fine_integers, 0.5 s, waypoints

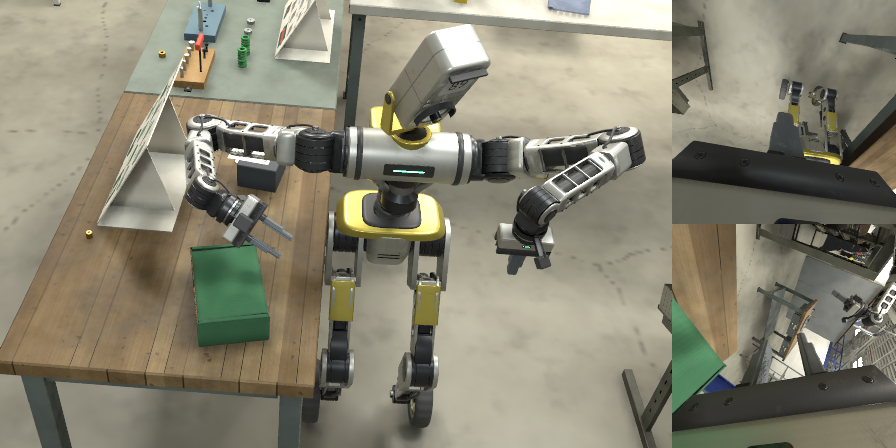R 291 -284 1034, 32 86 -39, -45 50 74, 36. L 347 219 1052, -18 0 -98, -3 -100 1, 0. Base. Camera 1587 -247 2199, -76 5 -65, 0 100 7
29079,-28444,103360,-3165,22351,13148,3641,34695,21937,105199,31225,-491,-2766,0,0,0,0

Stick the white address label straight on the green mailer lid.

29094,-28444,103353,-3163,22357,13150,3641,34744,21935,105177,31224,-490,-2773,0,-5,0,-456
